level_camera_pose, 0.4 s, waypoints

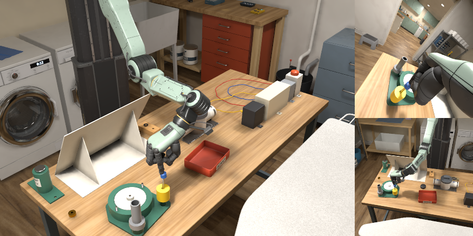R -66 802 955, -14 98 -12, -84 -18 -50, 0, tips 28 52 97, 23 56 148, 8 53 90, -14 48 80. Base. Camera 1819, -1 53 85, 100 1 0
R484701489486598488416482450000t500500500i500500500m500500500r500500500 B500500500

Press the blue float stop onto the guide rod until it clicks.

R484700490485598491416483449000t500501500i499505502m500499500
